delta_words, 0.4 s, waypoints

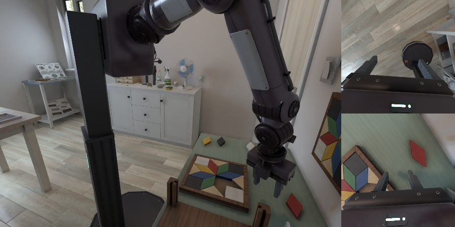R 300 386 406, 19 97 14, 57 0 -82, 51. L -148 198 1221, 0 100 0, 54 0 -84, 110. Base. Camera 442, 0 34 94, 100 -1 0

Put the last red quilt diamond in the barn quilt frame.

R right 79 down 7 near 27 tipaway 4 ccw 6 tipright 5 L right 1 near 1 tipaway 0
